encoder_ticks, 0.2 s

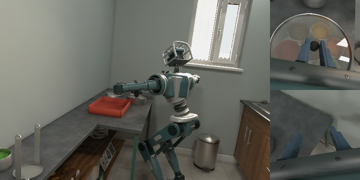R joints 93 79 -87 129 -131 70 65, 493 -336 156, 76 -12 -64, -15 -99 2, 64. L joints 71 61 -82 139 -134 48 41, 404 82 76, 52 -58 -63, -74 -67 1, 21. Torso joints 244. Base. Camera -1054 1579 545, 69 -70 -20, -69 -72 10
3108,2944,1057,3520,558,2847,2793,64,2853,2744,1111,3627,528,2589,2518,21,244,0,0,2048

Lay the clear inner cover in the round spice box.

3108,2944,1057,3520,558,2847,2793,64,2835,2743,1106,3622,505,2580,2521,16,244,0,0,2048
